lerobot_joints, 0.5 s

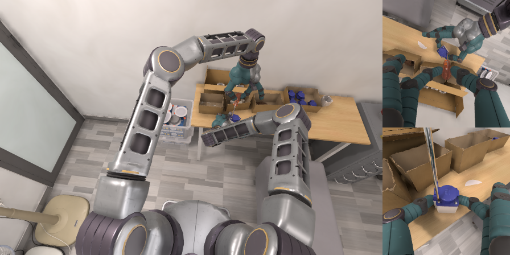R joints 20 90 23 96 26 -87 51, 803 -197 35, 72 -48 -50, -54 -84 3, 56, tips 0 -45 223, 37 138 227, 0 40 224, -37 125 232. L joints -6 75 41 58 -59 75 -18, 798 -173 296, -2 -4 -100, -36 93 -2, 19, tips 0 26 231, 37 -124 233, 0 -21 233, -37 -124 232. Torso joints 230. Camera 46 6 1167, 50 6 -86, 12 -99 0
{"right_j1.pos": 19.8, "right_j2.pos": 89.5, "right_j3.pos": 23.0, "right_j4.pos": 95.6, "right_j5.pos": 25.6, "right_j6.pos": -86.5, "right_j7.pos": 51.4, "right_grip.pos": 28, "right_thumb_x.pos": 0.0, "right_thumb_y.pos": -44.8, "right_thumb_z.pos": 223.0, "right_index_x.pos": 36.8, "right_index_y.pos": 137.7, "right_index_z.pos": 227.1, "right_middle_x.pos": 0.0, "right_middle_y.pos": 39.8, "right_middle_z.pos": 224.2, "right_ring_x.pos": -36.8, "right_ring_y.pos": 124.7, "right_ring_z.pos": 231.5, "left_j1.pos": -6.3, "left_j2.pos": 75.4, "left_j3.pos": 40.8, "left_j4.pos": 57.6, "left_j5.pos": -58.5, "left_j6.pos": 75.1, "left_j7.pos": -18.5, "left_grip.pos": 9, "left_thumb_x.pos": 0.0, "left_thumb_y.pos": 25.9, "left_thumb_z.pos": 230.9, "left_index_x.pos": 36.8, "left_index_y.pos": -124.5, "left_index_z.pos": 232.6, "left_middle_x.pos": 0.0, "left_middle_y.pos": -21.2, "left_middle_z.pos": 233.2, "left_ring_x.pos": -36.8, "left_ring_y.pos": -124.0, "left_ring_z.pos": 232.1, "t1.pos": 230.4}

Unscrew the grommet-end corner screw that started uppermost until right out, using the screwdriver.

{"right_j1.pos": 19.8, "right_j2.pos": 89.1, "right_j3.pos": 23.2, "right_j4.pos": 96.1, "right_j5.pos": 25.7, "right_j6.pos": -86.7, "right_j7.pos": 51.4, "right_grip.pos": 21, "right_thumb_x.pos": 0.0, "right_thumb_y.pos": -29.7, "right_thumb_z.pos": 218.4, "right_index_x.pos": 36.9, "right_index_y.pos": 141.8, "right_index_z.pos": 223.7, "right_middle_x.pos": 0.0, "right_middle_y.pos": 17.9, "right_middle_z.pos": 216.3, "right_ring_x.pos": -36.9, "right_ring_y.pos": 124.4, "right_ring_z.pos": 231.7, "left_j1.pos": -5.4, "left_j2.pos": 78.1, "left_j3.pos": 46.6, "left_j4.pos": 55.5, "left_j5.pos": -64.5, "left_j6.pos": 80.1, "left_j7.pos": -70.6, "left_grip.pos": 2, "left_thumb_x.pos": 0.0, "left_thumb_y.pos": 9.0, "left_thumb_z.pos": 224.6, "left_index_x.pos": 36.9, "left_index_y.pos": -124.4, "left_index_z.pos": 232.6, "left_middle_x.pos": 0.0, "left_middle_y.pos": 5.5, "left_middle_z.pos": 222.1, "left_ring_x.pos": -36.9, "left_ring_y.pos": -124.0, "left_ring_z.pos": 232.1, "t1.pos": 226.6}
